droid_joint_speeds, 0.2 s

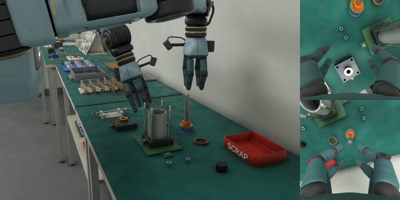R joints 100 2 -101 58 104 -86 -16, 543 16 155, 0 0 -100, 34 94 0, 24, tips 19 -20 131, 19 20 131, -19 20 131, -19 -20 131. L joints 108 53 -121 129 -105 50 -34, 415 110 80, 25 -29 -92, -44 -88 16, 85, tips 18 51 131, 19 -51 131, -19 -51 131, -19 50 131. Torso joints 658. Base. Camera 120 -714 359, 35 89 -29, 93 -36 -1

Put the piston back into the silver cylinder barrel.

[0.01, 0.00, 0.00, 0.02, 0.00, -0.01, 0.02, 0.79, 0.000, 0.000, 0.000, 0.000, 0.000, 0.000, 0.000, 0.000, 0.000, 0.000, 0.000, 0.000, -0.03, -0.35, 0.09, -0.13, 0.71, 0.75, 0.95, 0.23, 0.000, 0.000, 0.000, 0.000, 0.000, 0.000, 0.000, 0.000, 0.000, 0.000, 0.000, 0.000, 0.000, 0.000, 0.000, 0.00]
